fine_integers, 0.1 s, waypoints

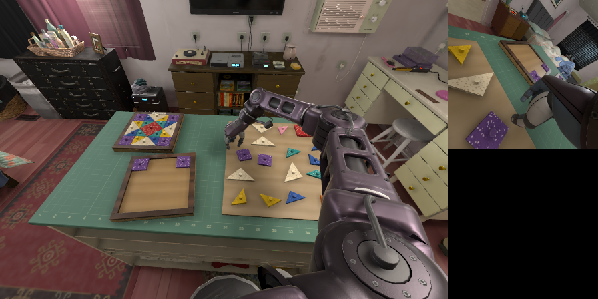R 513 -288 925, 0 0 -100, 13 99 0, 17, tips 13 19 105, 12 60 106, 5 36 62, -8 33 55, -18 33 50. Base. Head -28 48. Camera 115 -35 1421, 59 -32 -74, -47 -88 0
51331,-28784,92461,2044,31329,-49,1712,1251,1852,10477,1243,6015,10589,547,3633,6220,-799,3350,5511,-1828,3296,4990,0,0,0,-4873,8363

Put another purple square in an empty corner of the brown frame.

50533,-31187,91741,2817,31277,-61,1771,1265,1842,10479,1224,6038,10586,542,3648,6205,-803,3368,5443,-1818,3296,5000,-20,76,2,-4866,8363
